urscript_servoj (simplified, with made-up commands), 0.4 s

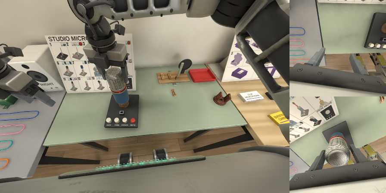R joints 106 1 -97 85 -74 85 -80, 392 76 216, 0 0 -100, -29 -96 0, 74. L joints 112 83 -107 125 95 -93 27, 330 340 191, 0 0 -100, -26 -97 0, 76. Torso joints 374. Base. Head -6 55. Camera 112 -8 476, 57 -6 -82, -11 -99 0
right: servoj([1.8416, 0.0144, -1.6918, 1.4918, -1.2911, 1.4813, -1.3942])
right: rq_move(85)
left: servoj([1.9591, 1.4563, -1.8604, 2.1879, 1.6582, -1.6230, 0.4632])
left: rq_move(80)
set_torso([0.374])
set_base([0.000, 0.000, 0.0000])
set_head([-0.1052, 0.9599])

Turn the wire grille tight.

right: servoj([1.7777, 0.0218, -1.6190, 1.4941, -1.3622, 1.5435, -2.3222])
